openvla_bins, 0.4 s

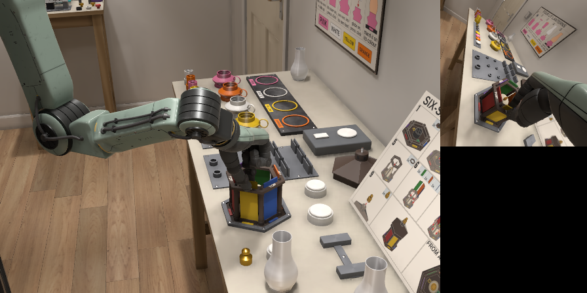R 60 72 1116, 22 85 48, 50 -52 70, 0, tips 19 46 148, 22 68 150, 8 54 75, -13 52 67. Base. Camera 1556, -3 -88 -47

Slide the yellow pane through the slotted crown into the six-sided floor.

132 106 120 129 136 134 11 128 124 128 128 131 128 128 128 135 128 126 135 128 128 128
